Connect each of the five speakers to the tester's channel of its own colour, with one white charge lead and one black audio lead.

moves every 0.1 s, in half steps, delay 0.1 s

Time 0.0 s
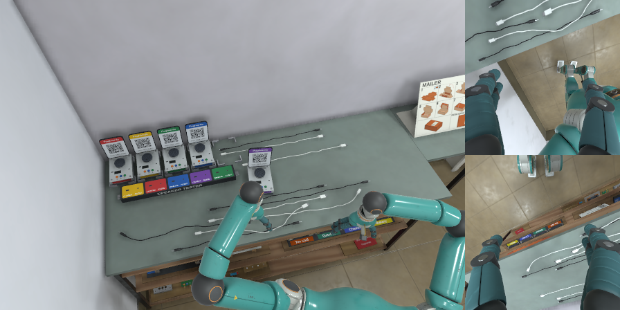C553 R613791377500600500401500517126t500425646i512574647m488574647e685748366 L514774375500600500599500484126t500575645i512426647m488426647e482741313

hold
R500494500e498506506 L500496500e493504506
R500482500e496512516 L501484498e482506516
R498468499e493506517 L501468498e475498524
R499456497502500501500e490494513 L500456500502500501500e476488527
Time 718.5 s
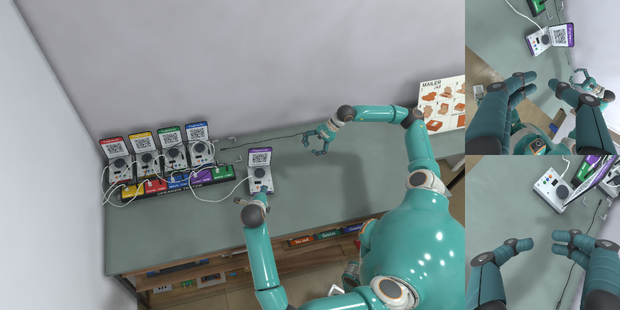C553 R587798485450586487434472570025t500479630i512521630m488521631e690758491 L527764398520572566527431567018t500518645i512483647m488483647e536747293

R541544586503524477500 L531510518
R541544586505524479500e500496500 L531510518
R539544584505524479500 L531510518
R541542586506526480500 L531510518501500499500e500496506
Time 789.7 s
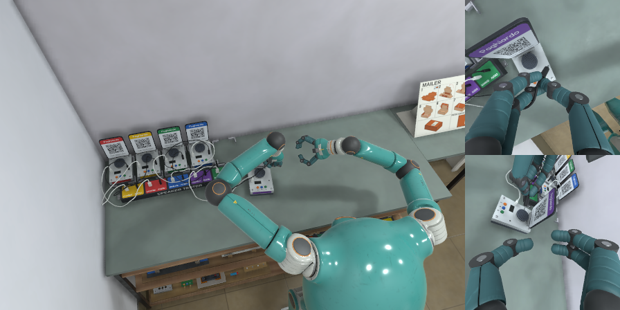C553 R571787470421554528483436575025t500478629i512520631m488520631e684788445 L540797458500598522591509459000t500504644i512491647m488499645e487745393

R562496499 L510528502492524526500
R562496497 L508528502490524524500
R562494497 L506530500488522524500
R562496497 L506530502488522524500
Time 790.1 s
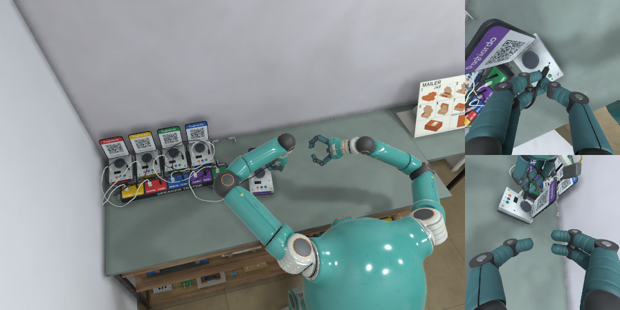C553 R585786470421554528483435574025t500478629i512520631m488520631e697787441 L541803458485598516579522443000t500504644i512491647m488499645e494745401

R562496497 L506528502486522524500
R560494497 L504528502484522524500
R554494497 L504530500486520520500
R544496495 L502530500490514514500
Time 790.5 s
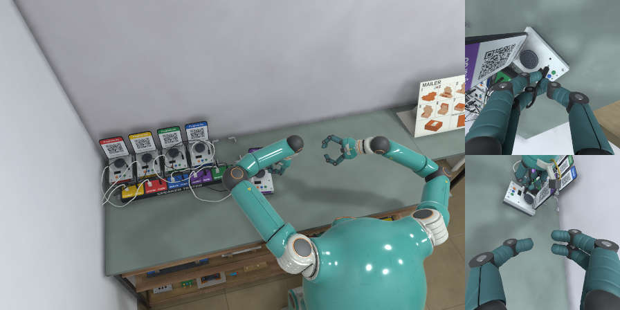C553 R599784469421554529483435574025t500478629i512520631m488520631e710785434 L542810459469595509563527428000t500504644i512491647m488499645e502747408

R528498497 L500524500494508508500
L500512500
hold
hold
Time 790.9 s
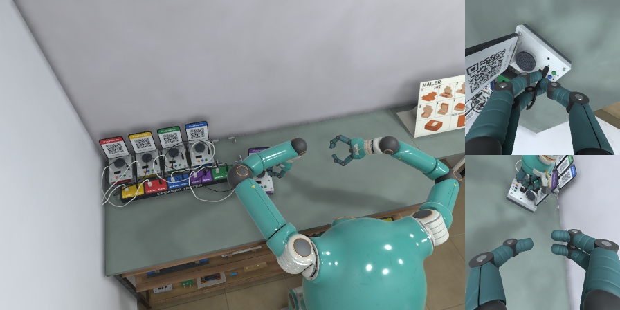C553 R605784468421554528483435574025t500478629i512520631m488520631e716783430 L542814459463593507556528422000t500504644i512491647m488499645e505749411

hold
L498512504506500502500
L496524506510500504500
R500500500 L498526504
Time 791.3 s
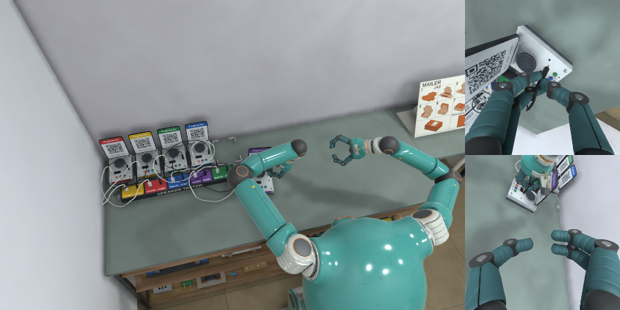C553 R605784468421554528483435574025t500478629i512520631m488520631e716783430 L542816459462592509556530423000t500504644i512491647m488499645e505749411

L500520502
L500514500
L498508500
L500504500
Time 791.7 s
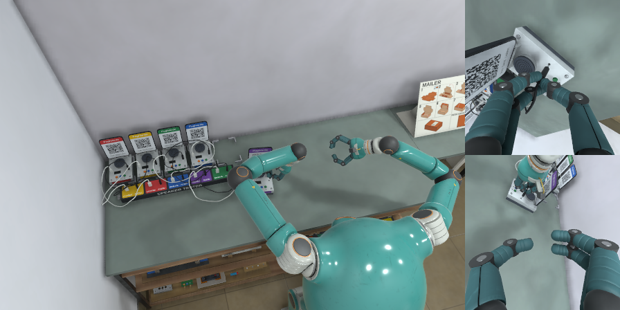C553 R605784468421554528483435574025t500478629i512520631m488520631e716783430 L542820460462592511556532423000t500504644i512491647m488499645e505752411

hold
L500500500
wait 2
L498506498500500502500
L496512498500500504500
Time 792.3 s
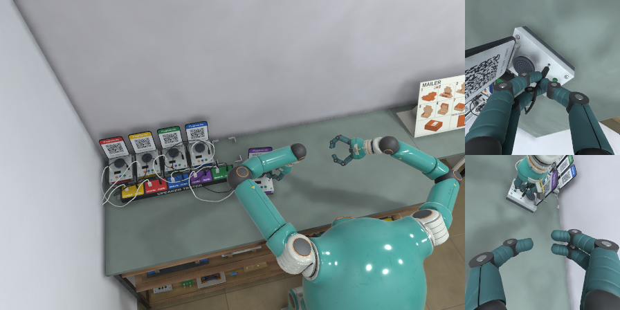C553 R605784468421554528483435574025t500478629i512520631m488520631e716783430 L542821460462592511556532423000t500504644i512491647m488499645e505752411

L496512500500500504500
L498508500
L500512500
L500516500
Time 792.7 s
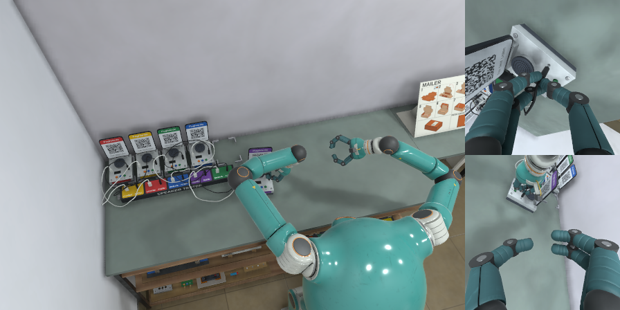C553 R605784468421554528483435574025t500478629i512520631m488520631e716783430 L541823459460591511555533423000t500504644i512491647m488499645e505753412

L500512500
hold
hold
L500508498
L498512498
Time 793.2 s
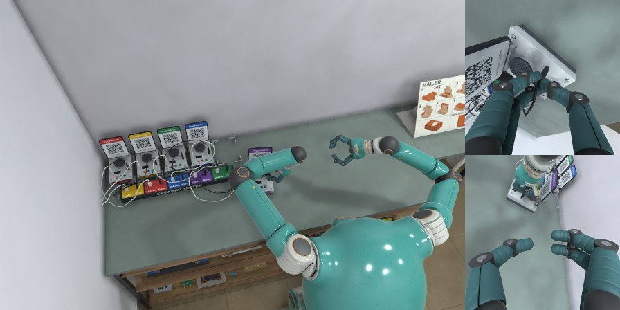C553 R605784468421554528483435574025t500478629i512520631m488520631e716783430 L541824460460591511555533423000t500504644i512491647m488499645e505754412

L498514498
L498516498
L500518498
L498520496
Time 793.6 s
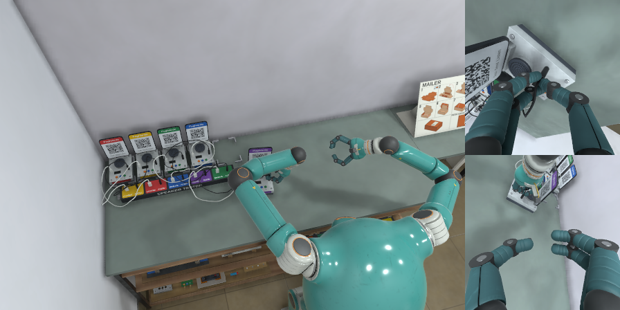C553 R605784468421554528483435574025t500478629i512520631m488520631e716783430 L541825459460591511555534424000t500503643i512490647m488499645e505754412

hold
L498514498
hold
hold
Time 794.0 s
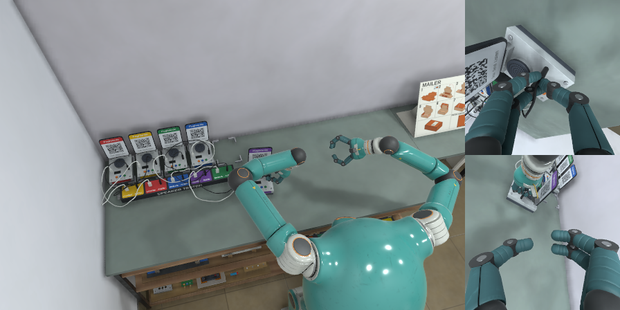C553 R605784468421554528483435574025t500478629i512520631m488520631e716783430 L541826459460591511555534424000t500503643i512490646m488499645e505755412

L498508498
L498504498
L498500500
L500496500
L500496500
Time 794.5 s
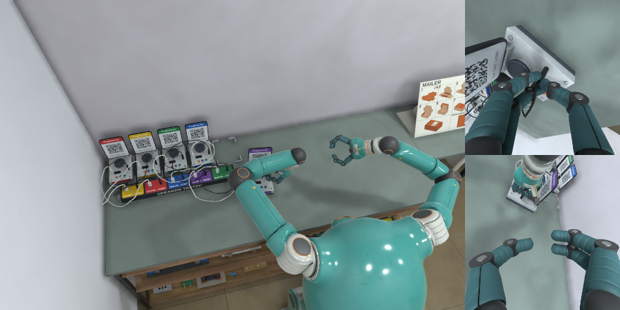C553 R605784468421554528483436574025t500478629i512520631m488520631e716783430 L541826459460591511555533423000t500503643i512490647m488499645e505755412

hold
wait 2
L500498500
L500496500
hold
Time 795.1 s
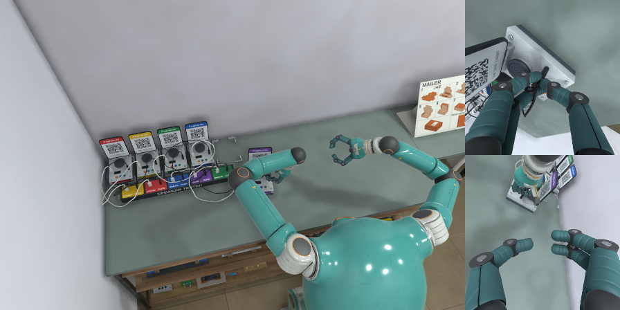C553 R605784468421554528483435574025t500478629i512520631m488520631e716783430 L541826459460591510555533423000t500503644i512491647m488499645e505755412

hold
hold
L500502500
L500506500t500483490i500517492m500512493
L500506500t500491494i500510495m500505496
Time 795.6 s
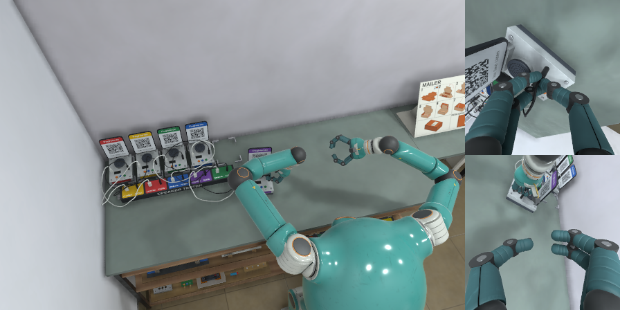C553 R605784468421554528483435574025t500478629i512520631m488520631e716783430 L541826459460591511555533423000t500503644i512491647m488499645e505755412

Lt500506499i500499498m500491500
Lt500516502i500490500m500482502
Lt500518502i500489500m500481502
Lt500517503i500489501m500486502
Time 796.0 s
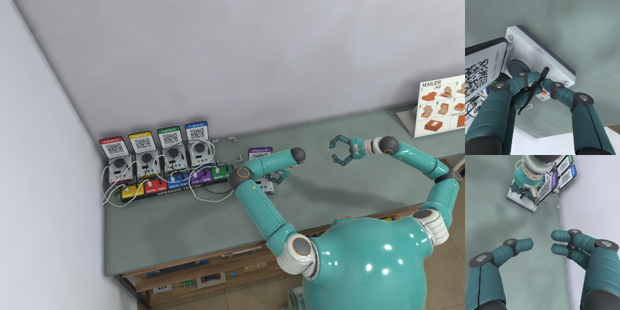C553 R605784468421554528483435574025t500478629i512520631m488520631e716783430 L541826459460591511555533423013t500515645i512484646m488486646e505755412

Lt500507501i500495501
Lt500501500m500498500
Li500501500
Li500501500
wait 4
L500502500
hold
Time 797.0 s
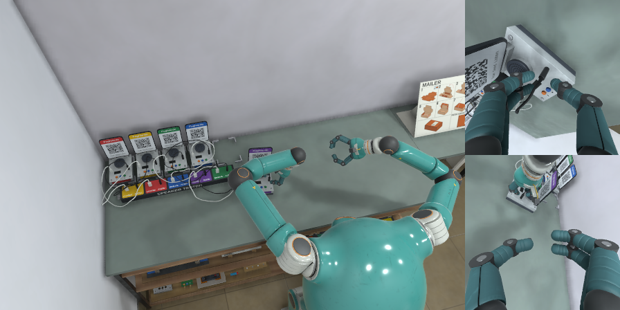C553 R605784468421554528483435574025t500478629i512520631m488520631e716783430 L541826459460591511555533423024t500521645i512480647m488480647e505755412

hold
hold
R502498500 L502490500
R506496502 L504478500
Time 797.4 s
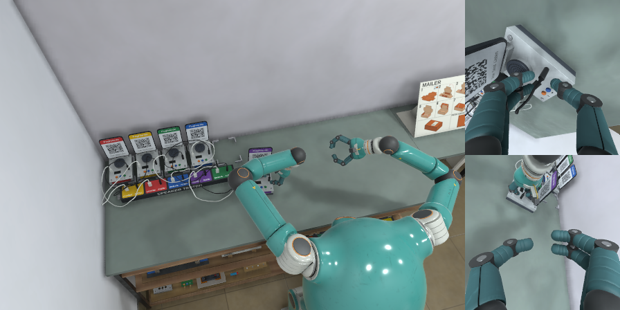C553 R605784468421554528483435574025t500478629i512520631m488520631e716783430 L541826459460591510555533423024t500521645i512480647m488480647e505755412

R508494502 L510466504
R508492502 L520462510
R508492502 L530458515
R508492502t500497500i500504500m500504500 L534454517t500504500i500496500m500496500
